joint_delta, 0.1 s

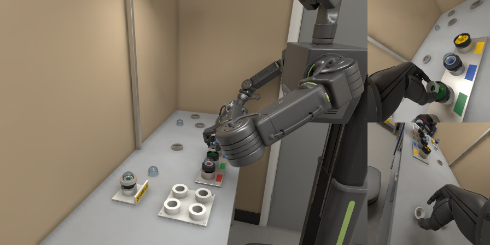R joints 87 111 -127 101 134 -38 -91, 258 -487 38, 1 0 -100, 71 71 0, 25, tips 13 14 104, 12 65 105, 5 37 62, -8 34 56, -18 32 50. L joints 64 32 -96 127 27 -70 65, 380 -12 89, 0 0 -100, -79 61 0, 14, tips 13 -21 104, 13 -58 105, 6 -38 53, -8 -35 47, -18 -35 43. Torso joints 805. Base. Camera 376 892 547, 13 -92 -37, -99 -14 1

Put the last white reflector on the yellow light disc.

R507492481492508509489500t500500500i500500500m500500500r500500500l500500500 L493500496494490506500486t501486497i502515496m500500501r500500500l500500500 B500500500
